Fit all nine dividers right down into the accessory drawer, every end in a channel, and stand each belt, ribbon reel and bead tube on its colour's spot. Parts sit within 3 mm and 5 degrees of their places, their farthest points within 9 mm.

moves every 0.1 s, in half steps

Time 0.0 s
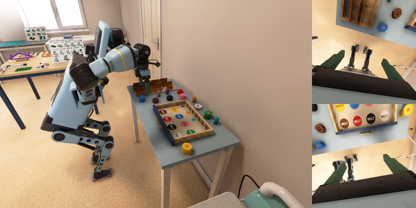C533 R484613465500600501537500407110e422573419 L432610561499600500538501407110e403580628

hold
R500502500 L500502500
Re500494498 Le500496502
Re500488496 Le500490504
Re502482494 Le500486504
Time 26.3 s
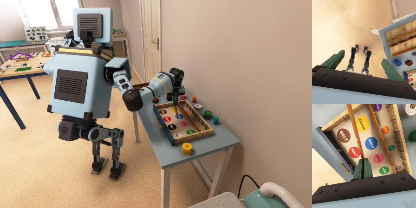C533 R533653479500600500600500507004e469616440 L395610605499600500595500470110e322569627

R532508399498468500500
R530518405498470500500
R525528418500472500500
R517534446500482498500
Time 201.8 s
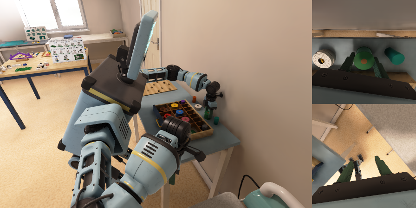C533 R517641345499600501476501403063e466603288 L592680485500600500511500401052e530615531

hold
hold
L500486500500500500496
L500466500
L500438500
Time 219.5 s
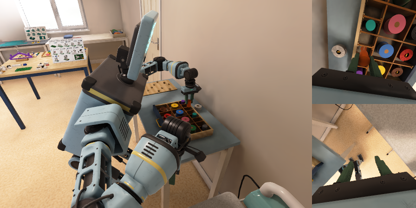C533 R517641345499600501477501403063e466604288 L558663499502600495405500470029e507608560

L500510500
hold
hold
hold
L500512500
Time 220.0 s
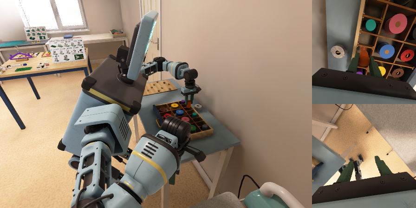C533 R517641345499600501476501403063e466604288 L558663499502600494405500470029e507609560

L500524500498500502500
L500538502
L500542502
L500540500
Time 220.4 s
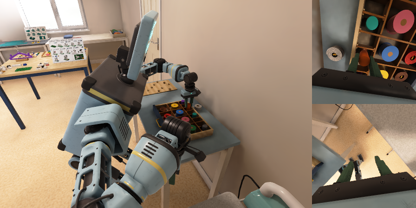C533 R517641345499600501476501403063e466604288 L558670499501600494405499470029e507612561

L500532500
L500522500
L500514500500500500510
L500508500500500500507
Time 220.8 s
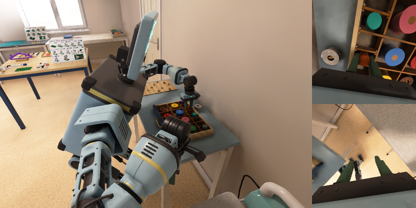C533 R517641345499600501476501403063e466604288 L558675499501600493405499470029e507614560

L500502500
hold
hold
hold
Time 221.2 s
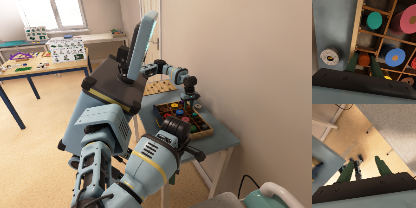C533 R517641345499600501476501403063e466604288 L558676499501600493405499470036e507614560

L500482500
L500464500
L502442500500494500500e500472500
L506432504500486500535
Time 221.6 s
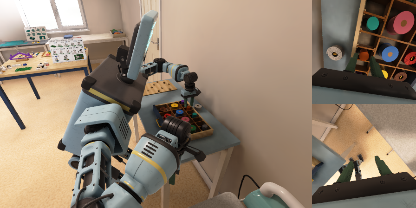C533 R517640345499600501476501403063e466603288 L559667499501600494406499467037e507611561

L518446512500468502500
L528476520500450504500
L534492523502438504500
L536498523502436504500
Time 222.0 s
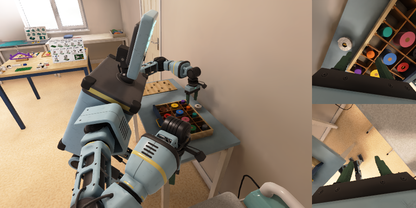C533 R517641345499600501476501403063e466603288 L565661503501600495425497434071e508608560

L534500523502436502500e510494492
L534500525502434502500e510494492
L536500525502434502500e512498490
L536500525502436502500e514500488
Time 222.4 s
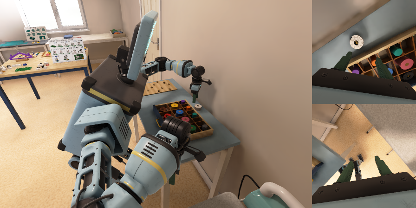C533 R517640345499600501476501403063e466604288 L573661508501600497465498406071e511608558

L534504525504436502500e516498486
L532512523504438504500e514498486
L528532520502448502500
L520554516502462500500
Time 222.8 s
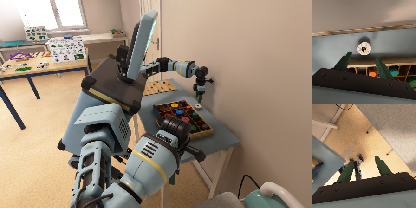C533 R517640345499600501476501403063e466603288 L579664513500600499503499400071e514608555

L508558508502480500500
L504542502
L502524500
L500510500
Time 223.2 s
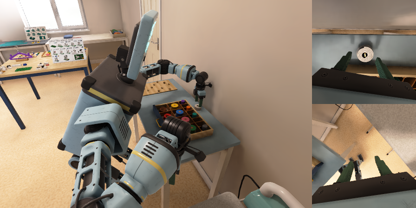C533 R516641345499600501476501403063e466603288 L580674514500600500512500401071e514612554

hold
hold
L500508498
L500516496
L502524496500500502500
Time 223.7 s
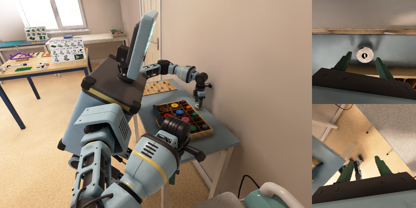C533 R516641345499600501476501403063e466603288 L580676513500600500512500401071e514613554

L502528496
L500526498
L500520498
L500512500
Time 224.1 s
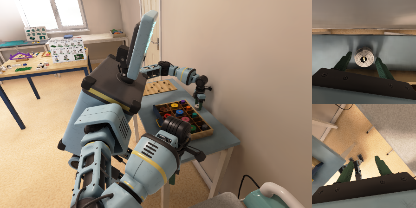C533 R517641345499600501476501403063e466603288 L580681513499600500512500401071e515615553

L500508500
hold
hold
L500500500500500500480
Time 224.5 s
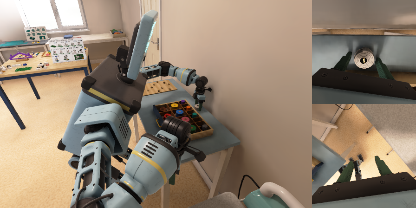C533 R517641345499600501476501403063e466603288 L580682513499600500512500401071e515615553

hold
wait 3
L500500500500500500495
hold
hold
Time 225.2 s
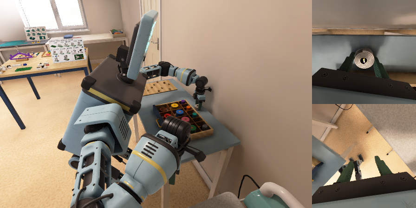C533 R517641345499600501476501403063e466603288 L580682513499600500512500401054e515615553

L500482500
L500460500
L500430500e496468506
L496412496500502500500e498460504
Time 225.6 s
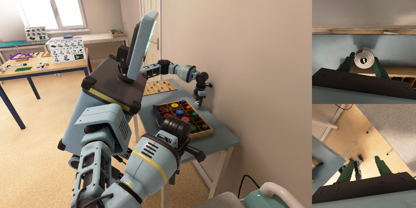C533 R517641345499600501477501403063e466604288 L580672513499600500512500401054e515612553

L486414478500506500500e498464502
L473430456500510500500
L457454433500514500500
L447472415500518502500
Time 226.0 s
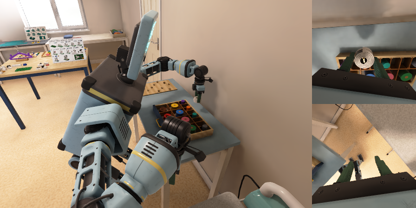C533 R517640345499600501476501403063e466604288 L573658502500600500503500400054e515606553

L440488407500520502500
L440496405500522500500e520494478
L438500405498522500500e524492472
L438500405498522502500e527494466
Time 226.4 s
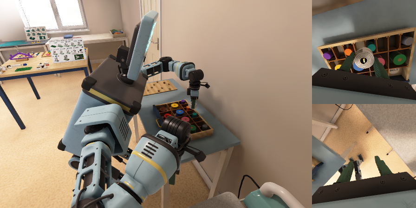C533 R517641345499600501477501403063e466604288 L560657481499600500487500401054e519605548

L438500405500522502500e533496455
L440500405500520500500e535492447
L440500405500520500500
L440500405498522500500
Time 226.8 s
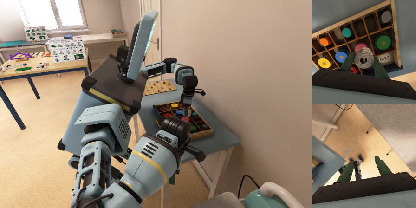C533 R517640345499600501476501403063e466603288 L547657461499600501471501404054e527603537

L438504405498522500500
L440508407500520500500
L445522413500520500500e531506417
L453536427500516500500e523512430
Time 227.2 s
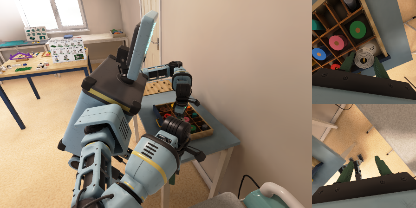C533 R516641345499600501477501403063e466604288 L535661441500600501457501410054e535604520

L471542454498510502500e513520454
L490538482
L498526498
L500508500500500498500
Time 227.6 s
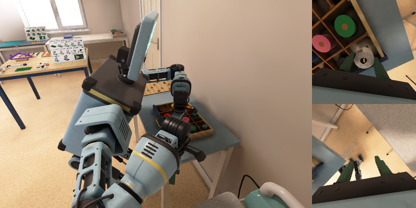C533 R517640345499600501477501403063e466604288 L532667437499600500454500411054e536608515

hold
hold
hold
L500512502
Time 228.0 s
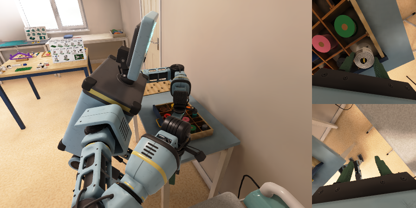C533 R517640345499600501477501403063e466604288 L532668437500600500454500411054e536608514

L500524500
L500536500500500502500
L500542500
L500540500
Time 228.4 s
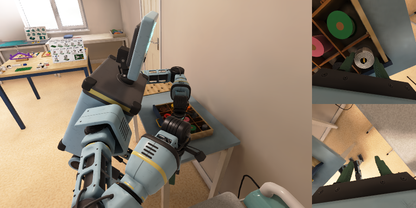C533 R517641345499600501477501403063e466604288 L532675437499600500454500411054e536613514

L500532500
L500522500
L500514500500500500510
L500506500500500500509
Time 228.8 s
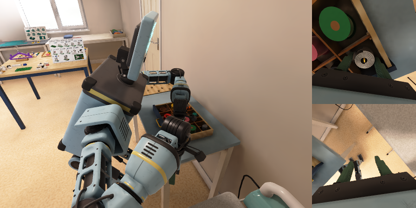C533 R517641345499600501476501403063e466604288 L532680437499600500454500411064e536616514

hold
hold
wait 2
L500486500
L500466500
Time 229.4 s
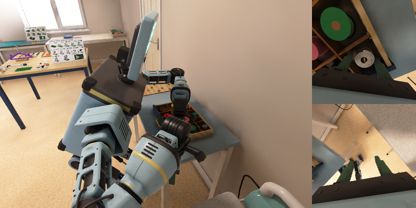C533 R517641345499600501476501403063e466604288 L532679437499600500454500411063e536615514

L500440500e500460502
L498420500500500500507e500448502
L494406504e496444508
L486404510
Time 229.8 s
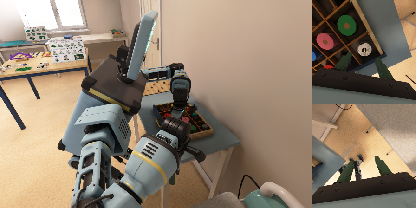C533 R516641345499600501476501403063e466604288 L531663438499600500454500411070e536606515

L472404520
L458416531
L453424535
L449438537500500500500
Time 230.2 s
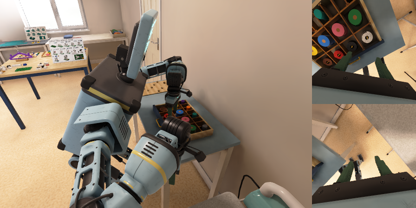C533 R516641345499600501476501403063e466603288 L522642444499600500454500411070e534596520

L458456531
L474474520
L488490508
L496498502
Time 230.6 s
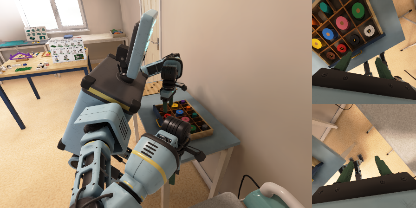C533 R517641345499600501476501403063e466603288 L517638448499600500454500411070e532592523

hold
L500502500
hold
hold
hold
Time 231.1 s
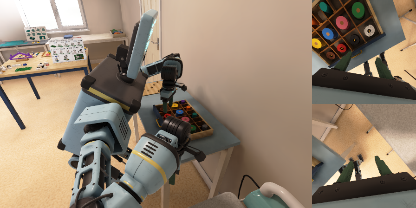C533 R517641345499600501476501403063e466603288 L517638448499600500454500411070e532592523

hold
hold
hold
hold
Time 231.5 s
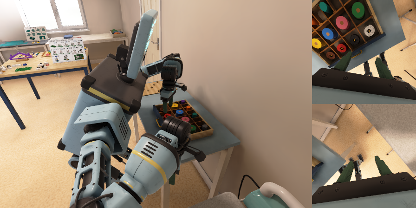C533 R517641345499600501476501403063e466603288 L517638448499600500454500411070e532592523

hold
hold
hold
hold
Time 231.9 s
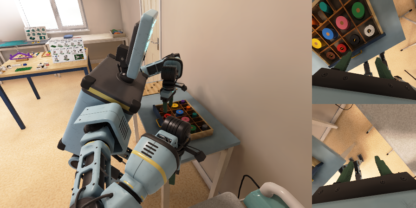C533 R517641345499600501476501403063e466603288 L517638448499600500454500411070e532592523

done
